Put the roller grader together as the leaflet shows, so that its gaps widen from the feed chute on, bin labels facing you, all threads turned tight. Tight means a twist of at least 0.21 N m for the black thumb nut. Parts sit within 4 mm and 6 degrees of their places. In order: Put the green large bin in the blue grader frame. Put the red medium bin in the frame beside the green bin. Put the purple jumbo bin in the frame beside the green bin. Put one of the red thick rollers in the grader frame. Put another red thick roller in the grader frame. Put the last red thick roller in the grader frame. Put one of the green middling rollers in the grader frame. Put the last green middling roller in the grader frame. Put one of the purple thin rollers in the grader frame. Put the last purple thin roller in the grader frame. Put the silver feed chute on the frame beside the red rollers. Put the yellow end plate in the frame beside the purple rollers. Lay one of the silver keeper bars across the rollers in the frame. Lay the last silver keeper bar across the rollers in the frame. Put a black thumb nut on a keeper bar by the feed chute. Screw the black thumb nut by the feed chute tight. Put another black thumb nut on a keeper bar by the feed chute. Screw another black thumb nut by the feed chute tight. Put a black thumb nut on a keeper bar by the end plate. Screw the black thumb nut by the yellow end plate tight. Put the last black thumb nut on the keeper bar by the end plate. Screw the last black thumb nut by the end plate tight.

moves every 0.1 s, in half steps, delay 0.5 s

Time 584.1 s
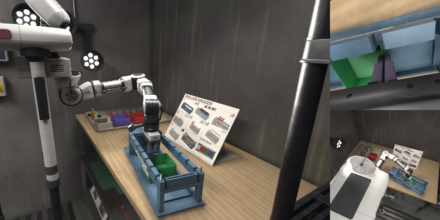C516 R486621464500600500463500593003e463549550

R500446500
R500416500
R500408500
R497416508
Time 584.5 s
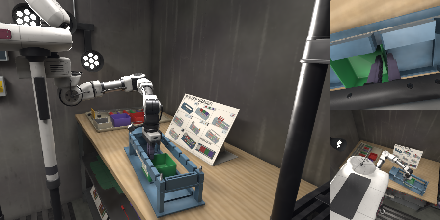C516 R486621464500600500463500593013e463549550

R496426522500498500500
R496446544500488500500
R494470568500478500500
R492488590500470502500
